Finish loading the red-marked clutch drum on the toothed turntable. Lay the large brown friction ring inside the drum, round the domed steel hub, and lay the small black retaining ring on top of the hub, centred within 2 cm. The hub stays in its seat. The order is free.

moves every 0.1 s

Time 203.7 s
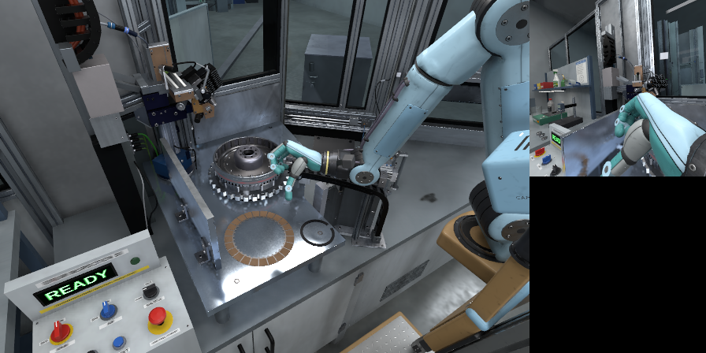C539 R499620400415548478450440563054t515464607i519531593m505533583r491531587l483532572e593528381

R495527506511520493500e475511479
R494527505511520491500e475512478
R494528504511519490500e475512477
R494528504510519488500
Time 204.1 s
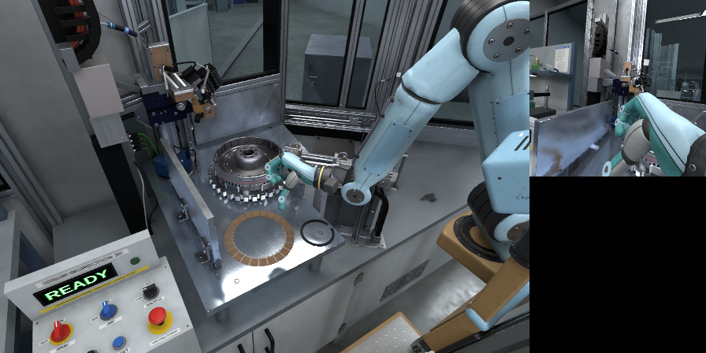C539 R497629403417556501458437565054t515464607i519531593m505533583r491531587l483532572e584532374

R495529504510518487500
R495529503509518486500
R494529503509517486500
R494529503509517485500
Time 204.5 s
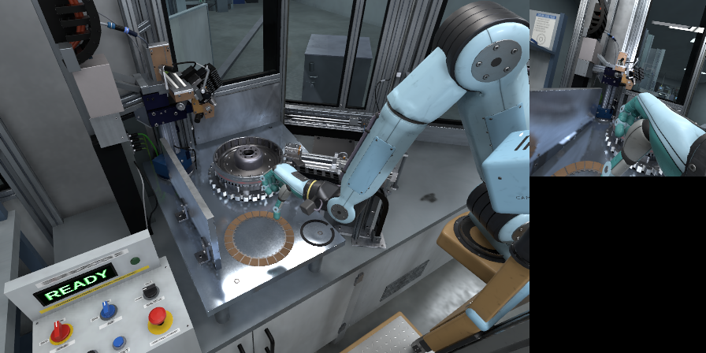C539 R495640406431567526462435566054t515464607i519531593m505533583r491531587l483532572e577537367

R494530503508516484500
R495530502507515483500
R495529502506514483500
R496527501505513484500
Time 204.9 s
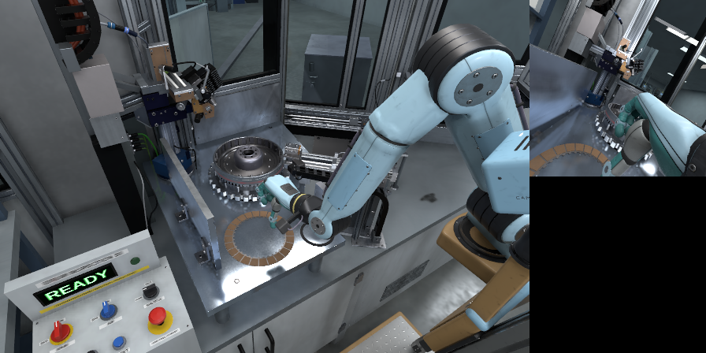C539 R494651408450575543462437567054t515464607i519531593m505533583r491531587l483532572e569543361

R497524502505511486500
R497519501504509488500
R498514501503507491500
R499509501501504494500
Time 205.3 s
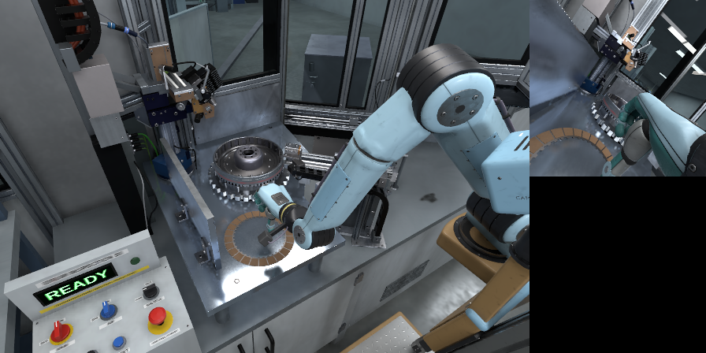C539 R493658409467579551461439569054t515464607i519531593m505533583r491531587l483532572e563548358

hold
hold
hold
hold
R499505495
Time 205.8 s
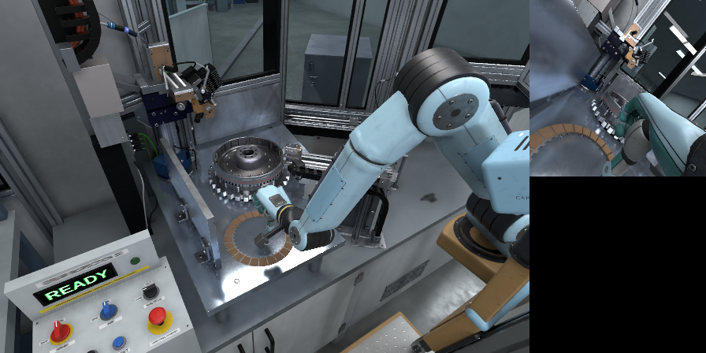C539 R493660409470580552460440569054t515464607i519531593m505533583r491531587l483532572e563549358

R498512490501501500500
R497518485
R496519484
R497517486
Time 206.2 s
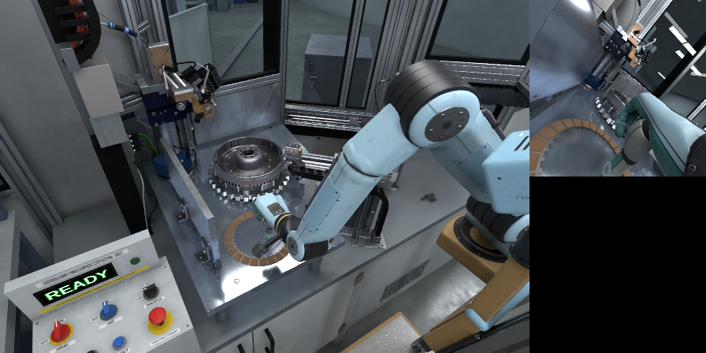C539 R492665405470580553460440569054t515464607i519531593m505533583r491531587l483532572e559553355

R498513489
R499508493
hold
hold
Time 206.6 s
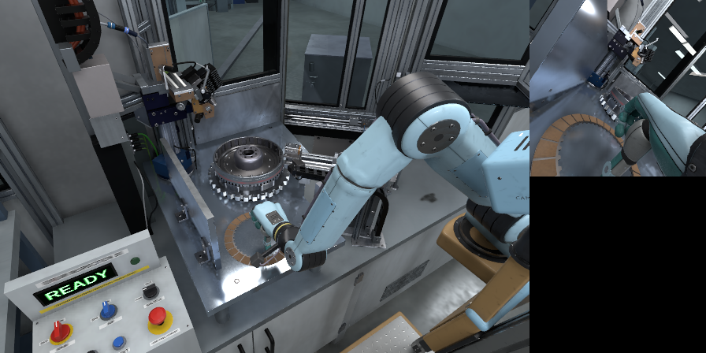C539 R491668402471580553461440569054t515464607i519531593m505533583r491531587l483532572e557556353

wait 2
R501500500
R501502500
R501504500
R501505500
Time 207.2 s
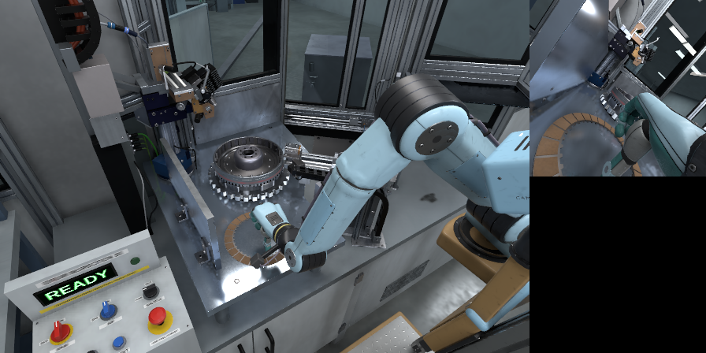C539 R491669402471580553460440569054t515464607i519531593m505533583r491531587l483532572e556557353

R501505500
R501505500
R501505500
R501499500
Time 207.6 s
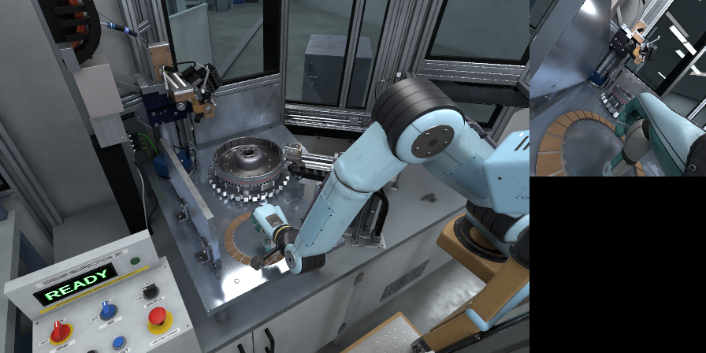C539 R491671402470580553461440569054t515464607i519531593m505533583r491531587l483532572e555558353

hold
hold
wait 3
R501499499
R502499496
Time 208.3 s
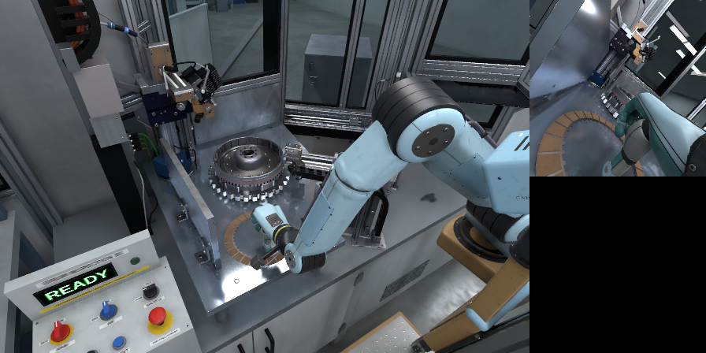C539 R491670402471580552460440569054t515464607i519531593m505533583r491531587l483532572e555558353

R505500492
R509500484t500500499
R513499478
R515499473
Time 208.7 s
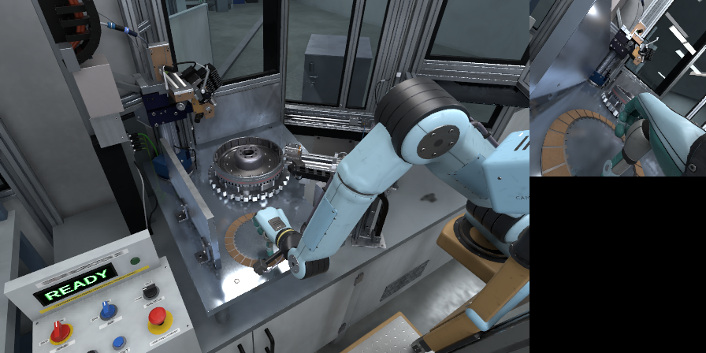C539 R494670398471580553460440569052t515465607i519531593m505533583r491531587l483532572e556557351

R515499472500500501500
R516499472
R516500472
R516500472e505499490
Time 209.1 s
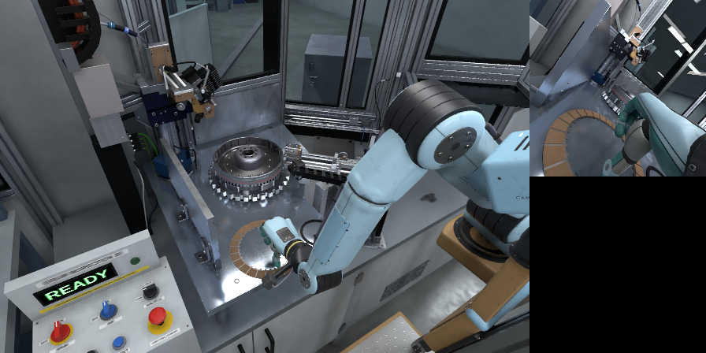C539 R498670389470580552461440569052t515466607i519531593m505533583r491531587l483532572e558556347

R516500472e504499492
R514501477499500499500e504498495
R510503483497500498500e504497497
R506503491497500498500
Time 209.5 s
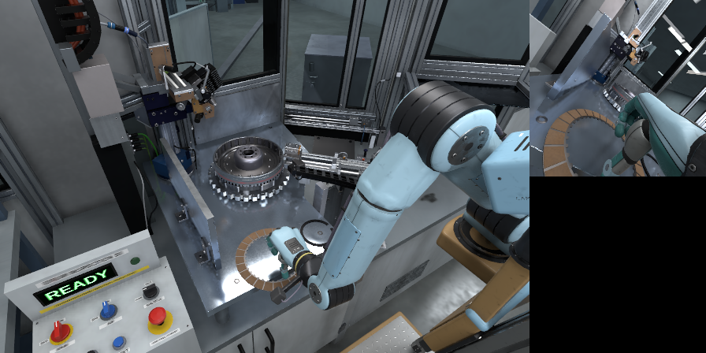C539 R503671381471581551460441570052t515465607i519531593m505533583r491531587l483532572e560556345

R502503496497500498500
R499504502497500498500
R497505506497500498500
R497510507495500497500
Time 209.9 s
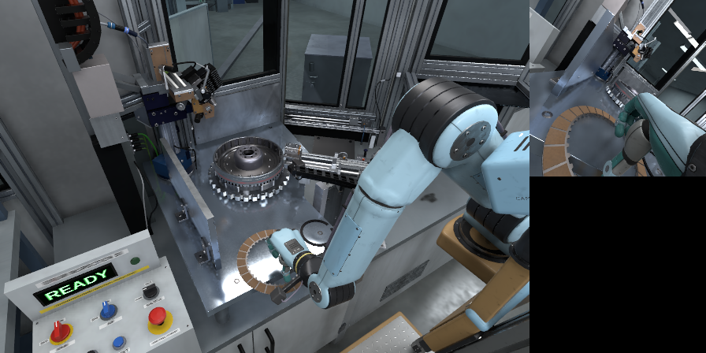C539 R503672380473584548458445573054t514463605i519531593m505533583r491531587l483532572e560555346

R498515506493500496500
R499520504489500494500
R500522501486500492500
R501520499483500491500
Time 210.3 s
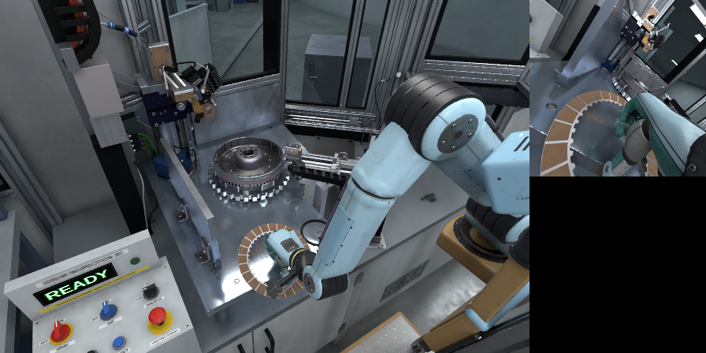C539 R502679382479590538455457578054t515464605i519531593m505533583r491531587l483532572e559555351

R502517497482500490500
R503512496483500490500
R504509495483500490500
R503505495484500491500
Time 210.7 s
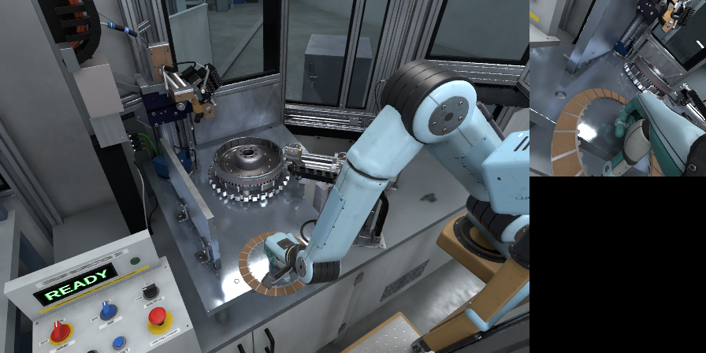C539 R503684380489598519452478585054t515464606i519531593m505533583r491531587l483532572e559552359

R502503496485500492500
R502500497486500493500
R502496498487500493500
R503491497487500493500
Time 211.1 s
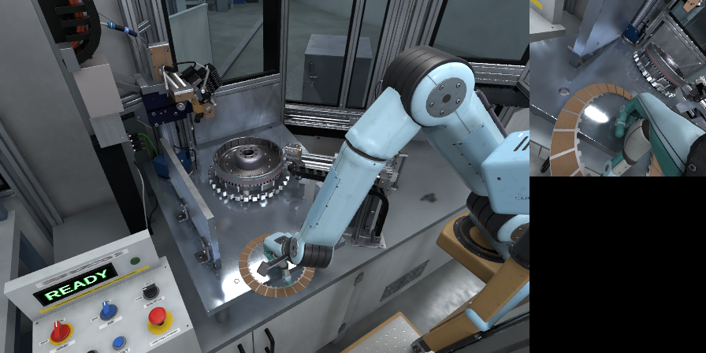C539 R504685378498600503451496587053t515465607i519531593m505533583r491531587l483532572e562549366

R503488497487500492500
R502484497487499493500
R501482498488499493500
R500482499488500494500
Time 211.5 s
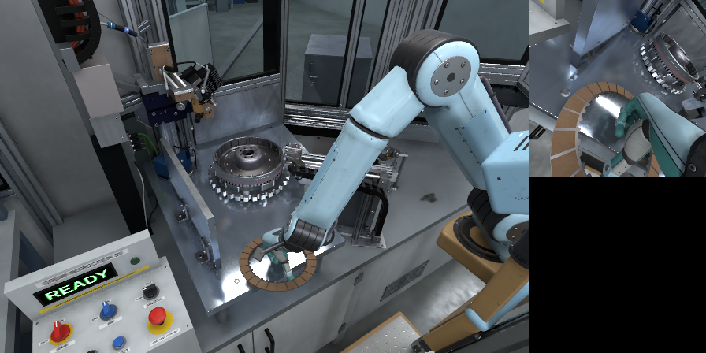C539 R505681377506599489451512586052t515465607i519531593m505533583r491531587l483532572e566545374

R500484500489500494500
R500488500
hold
R501496500498500499500
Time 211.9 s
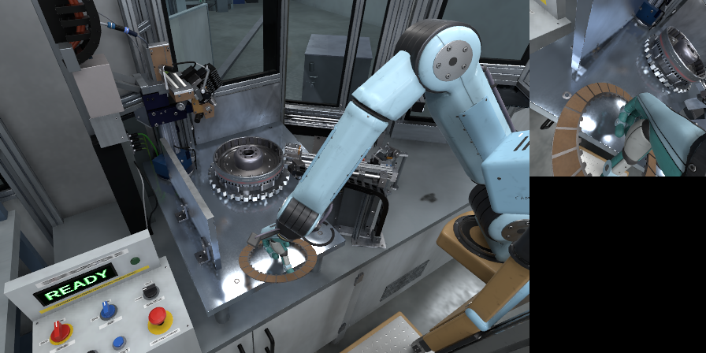C539 R505677376511597480452523585052t515465607i519531593m505533583r491531587l483532572e569543380

hold
R501499500
hold
Ri500503507m500505511r499508511l498505510
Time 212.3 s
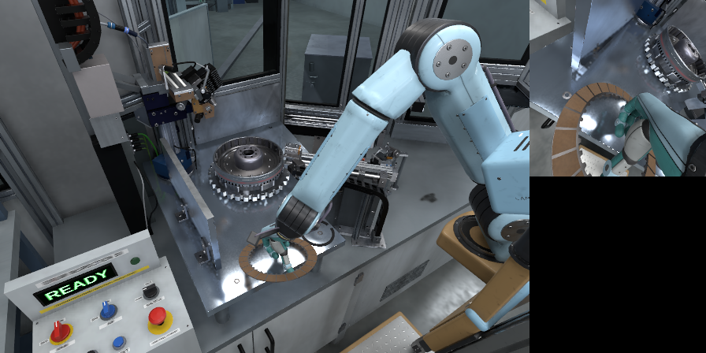C539 R505677376511597479452523584052t515465607i519531593m505533583r491531587l483532572e569543381

Ri501510511m500506512r498508511
Ri501510511m500507512r498509511l497505510
Ri501511510m500509511r499511510l497507509
Ri500512509m500510511r500511510l498508509
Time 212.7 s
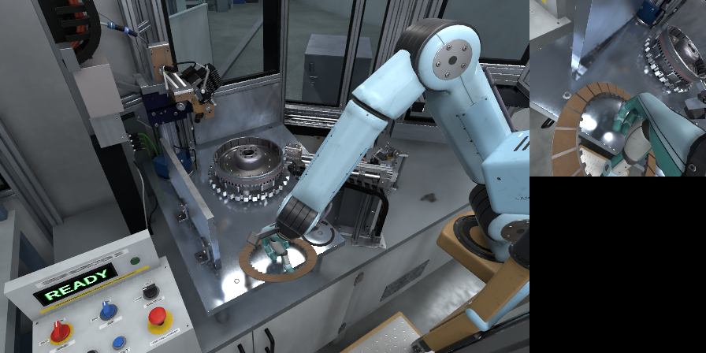C539 R505677376511597479452523584064t515465607i521544608m506544601r489544604l480541588e569543381

Ri500513508m499511510r500512509l498509508
Ri500514507m500512509r499513508l497510507
Ri501515507m500513509r499514507l499511506
Ri501515506m500514508r499515506l500512505
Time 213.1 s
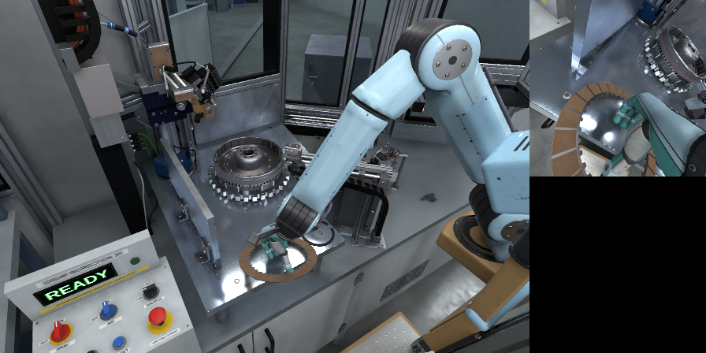C539 R505677376511597479452523584082t515465607i521563618m505560613r488562615l477554597e569543381

Ri501516504m499514507r499516505l501513504
Ri501517503m499515506r499516504l500513504
Ri501517502m500516505r499517502l499513503
Ri501517500m500517503r499517501l498512502
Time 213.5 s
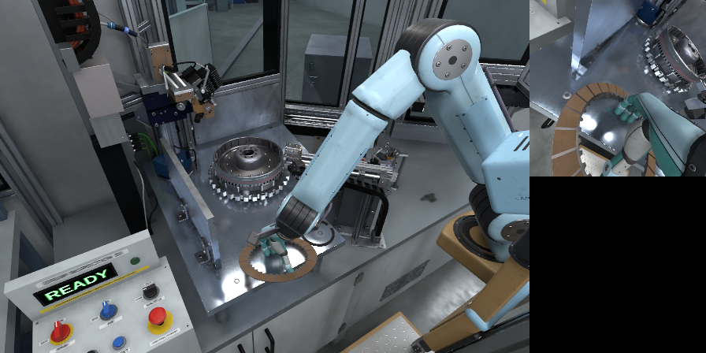C539 R505677376511597479452523584096t515465607i522585622m505580622r487583619l476571602e569543381

Ri501517499m500517502r499517500l499510501
R501498500499500499500i501517498m500517501r499517498l499507501
R501493500494499496500i501517496m500518499r499517497l500505501
R500488500487497493500i501517495m500518498r499517496l500504501
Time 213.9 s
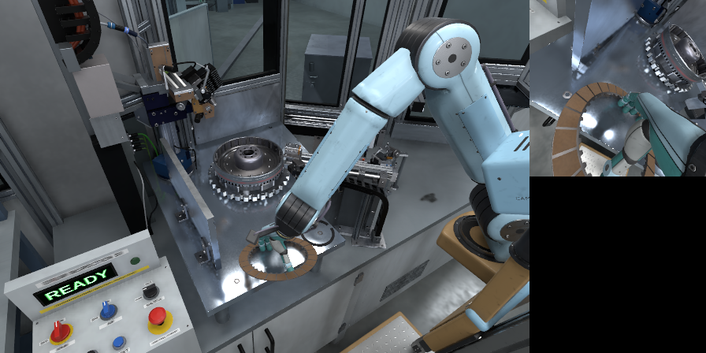C539 R505676376514596477452527583096t515466607i524607619m504601622r486604618l475581604e569543382

R498483500482496491500i501517494m499518497r499517494l500504501
R497480501479496490500i501516492m499517496r499517493l499504501e509505554
R497480500477496490500i501516491m500507500r500516492l499504501e507509556
R497481500477496490500i501515490m500502502r500516491l499504501e505517561
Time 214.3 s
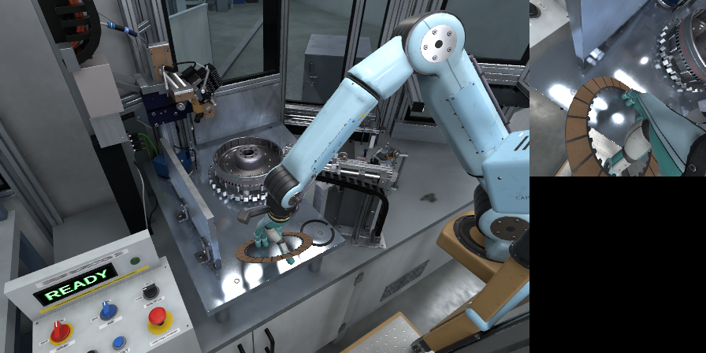C539 R505671376524588459453547574096t514468609i525624612m504619619r485620612l474586605e572544398

R497484500478497490500i501515489m500500503r499515491l500504500e503523563
R497487500481497491500i502514487m500502501r498511493l499505500e502528561
R499490500484498493500i502513486m500504500r497506497l499505500e501526550
R499492499488499495500e501523539
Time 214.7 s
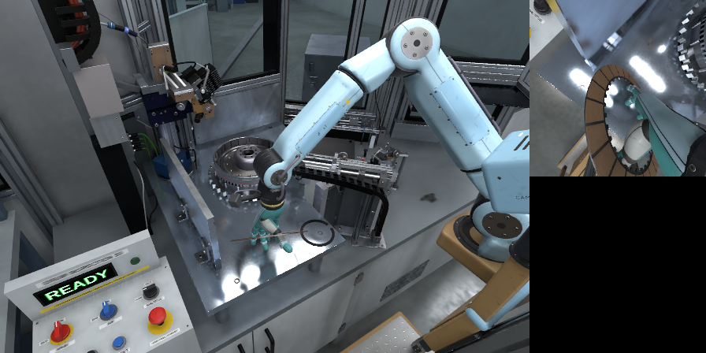C539 R505666375534574442456567560096t515467608i526643597m504621622r484633605l473592605e573551417

R500493499491500496500i500498503r499495506l499504499e501518529
R500495499494500497500r501497505l499505499e501515523
R501496500495500497500i500494507r501501501e500514519
R501497500496500498500i500498503r500506497l500504499e500513517
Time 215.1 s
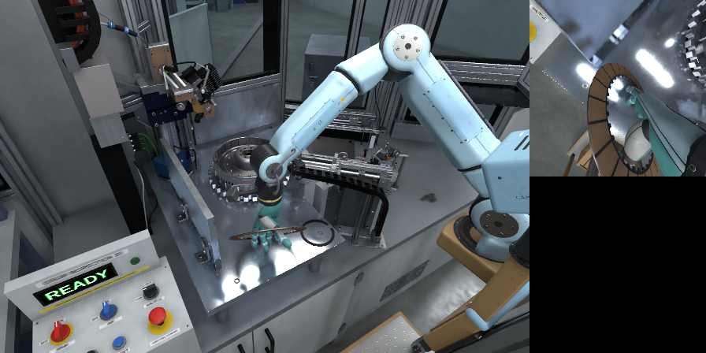C539 R505664375537567436459574554096t515465606i526640600m504623622r484632609l472598604e573557425

R501498500496500498500i499500500r500506496l500504499
R501498499i500501499l499504499e500511513
R501498499498500499500i500502497l499504498e500511513
R501498499498500499500i501504495l499505498e500511512
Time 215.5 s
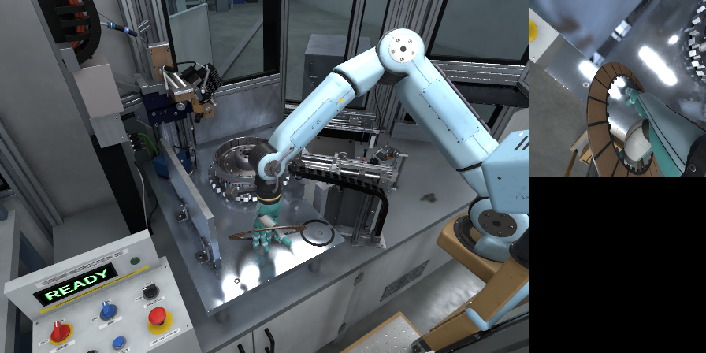C539 R505664374538565434460576552096t515465606i526640601m504623622r484637605l471604602e573560430

R501498499498500499500l499504498e500509509
R501498500498500499500l499503499
Rl500502499
hold
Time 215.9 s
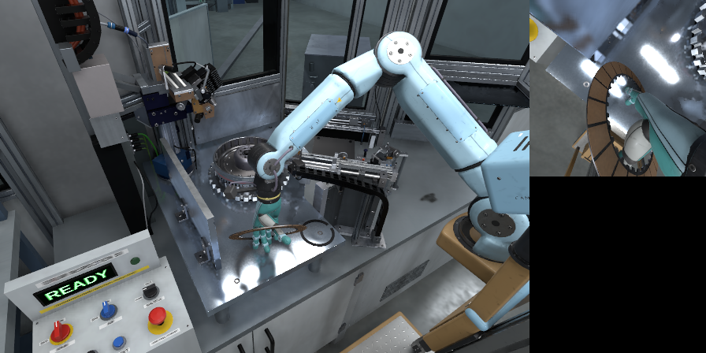C539 R505664375539563433461577550096t515465606i526641601m504623622r484637605l470608600e573563432

hold
R500495501503501501500
R498490503507502502500
R497484505512503503500i500503496
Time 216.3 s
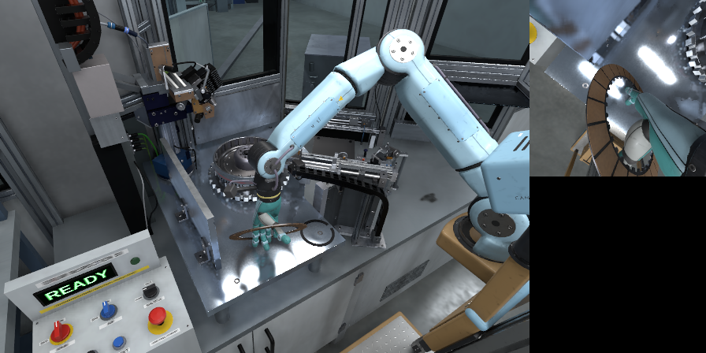C539 R504662375537566435461575554096t515465607i526641601m504623622r484637606l471608600e574561431

R496480508515504504500
R494477513518504506500r499501498
R493475517520504508500i501505493
R491476522521503510500
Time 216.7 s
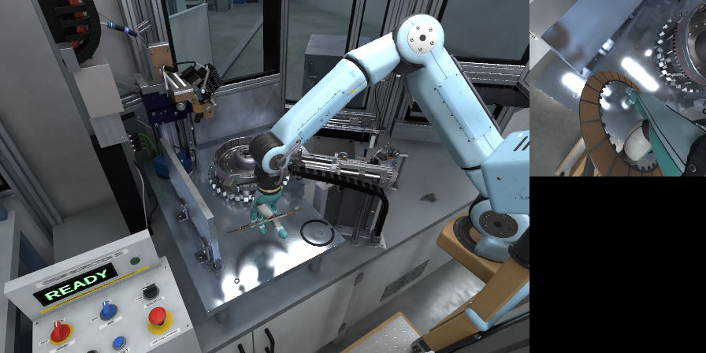C539 R502657379531578446460562567096t515465606i526641600m504623622r483637605l471608600e577551422

R490477526522501511500r500501500
R489478529522500512500i500505493
R488478530521500512500
R488479531521500512500i500502498e511479470
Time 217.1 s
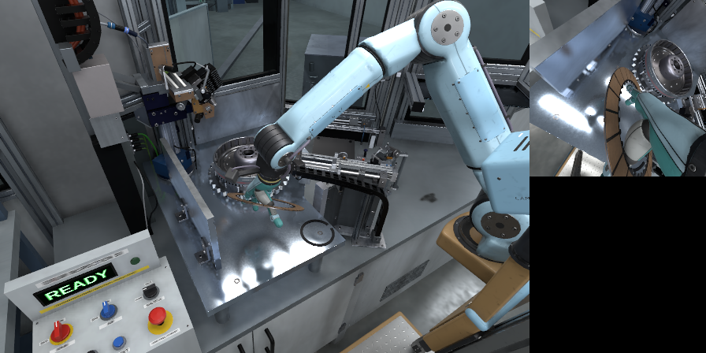C539 R497650391518593469454536581096t515465606i526644596m504623622r484636606l471608600e581543412

R488480532521500512500r500501498
R488481539521500512500i500499501r500502497
R487482548520500512500i500498502r500504496
R487485556517500510500i500497503r500506495
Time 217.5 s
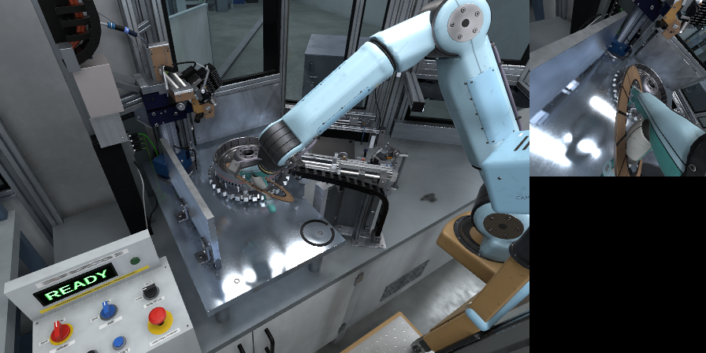C539 R492644406505599491451510586096t515465607i526643598m504623622r484637605l471608600e584538404

R488488561514500508500r499506495
R489492565510501506500
R490494567508500504500
R490495567506500504500
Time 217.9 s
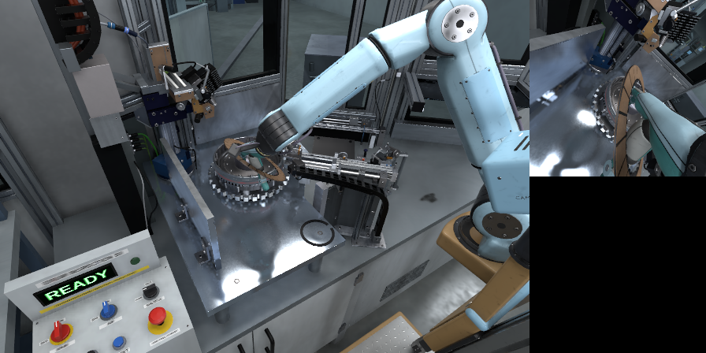C539 R488642428499600502450497587096t515465607i526641599m504623622r484640603l471608600e585538407

R490495567506500503500
R490495567505500503500
R490496567505500503500
R491499564505500503500
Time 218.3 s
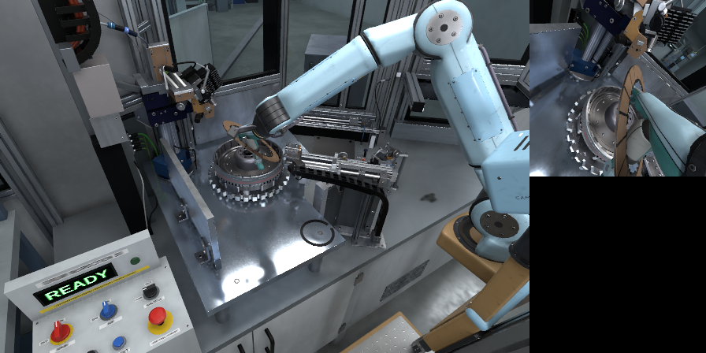C539 R485641450496600508450491586096t515465607i526641599m504623622r484640603l471608600e585542415

R492503559505500503500
R493507551
R494510542503500502500
R496512533
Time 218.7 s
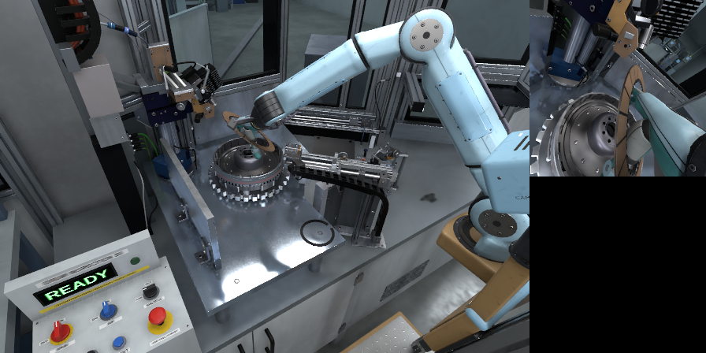C539 R482644467494599511451487586096t515465607i526641599m504623622r484640603l471608600e583547422

R498512523
R499508512
hold
hold
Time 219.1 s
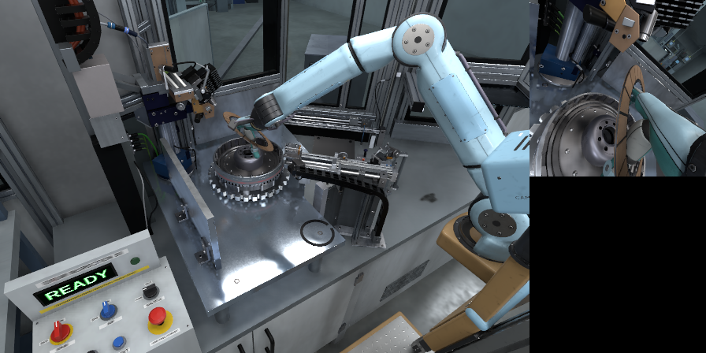C539 R481647472493599512451486586096t515465607i526641599m504623622r484640603l471608600e581550426

R501499500
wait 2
R502503500
R503508500
R504512500
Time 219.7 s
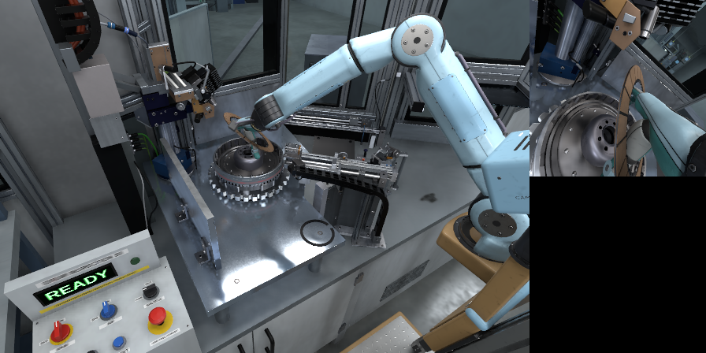C539 R482648472493599512451486586096t515465607i526641599m504623622r484640603l471608600e581551426

R505513500
R505513500
R505513500
R504513500
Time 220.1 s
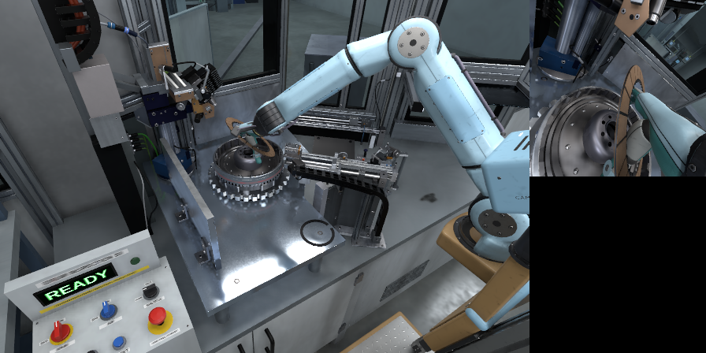C539 R483653472493599512451486586096t515465607i526641599m504623622r484640603l471608600e580552427

R503513500
R501514499
R500514499
R498513497
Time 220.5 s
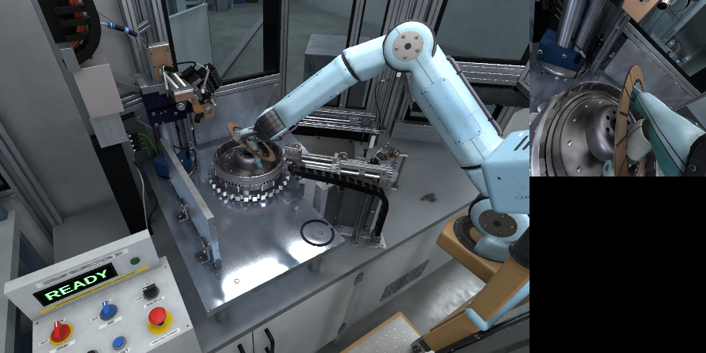C539 R483658473493599512451486586096t515465607i526641599m504623622r484640603l471608600e578554428

R496511496
R494510495r500496503
R495508496r500493506
R497504497r500491507
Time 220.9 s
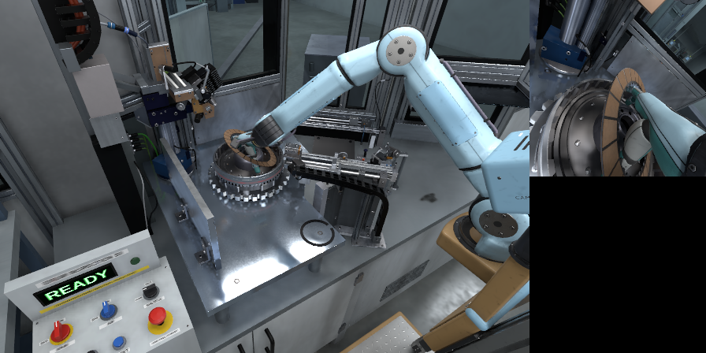C539 R482663472493599512451486586096t515465607i526641599m504623622r484636606l471608600e576557428

R499501498
Ri500501499r500502499
Rr500505496
hold
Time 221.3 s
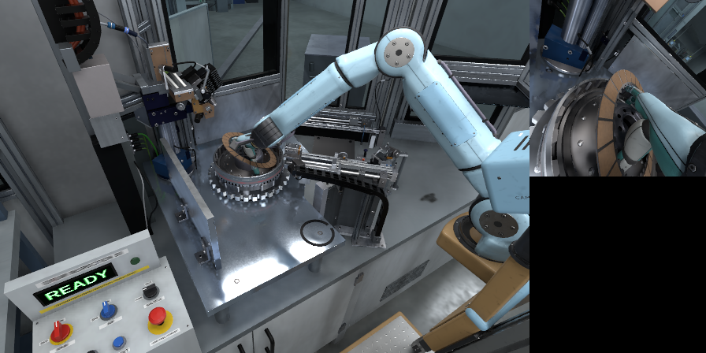C539 R481663471493599512451486586096t515465606i526641600m504623622r484635607l471608600e575557428

hold
Rt500502503i495478516m500488501r504476513l501500500
R500497500500501500500t500506506i495474519
Rt500509508i496476516
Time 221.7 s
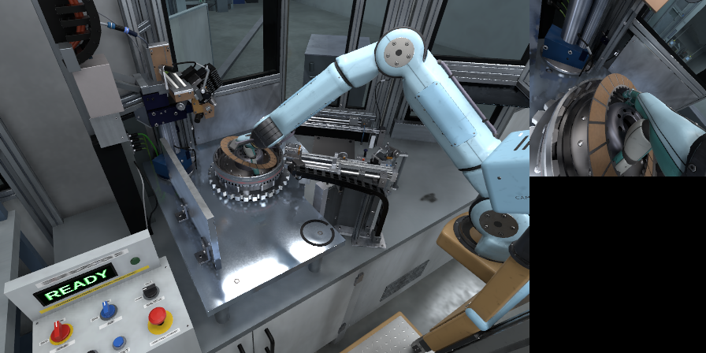C539 R481663471493599512451486586096t515467610i522623614m504613622r487616618l471608600e575557428

R501497499t500510508i499491506
R501497499t500508506i499496503
R501496499t500506503i500498501
Rt500506503
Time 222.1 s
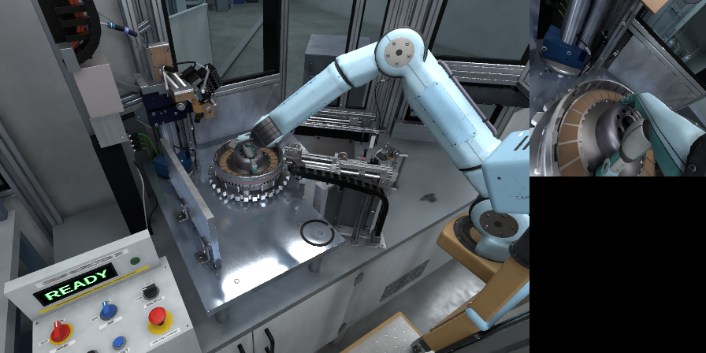C539 R481663471493599512451486586096t515478618i521612621m504611623r488611620l471608600e575557428

Rt500511503i500491503m500495501
R501498500t501527505i499483505m500490502
Rt501529505i499483505m500490502
R501499499t500491497i500506498m500505499l500499500
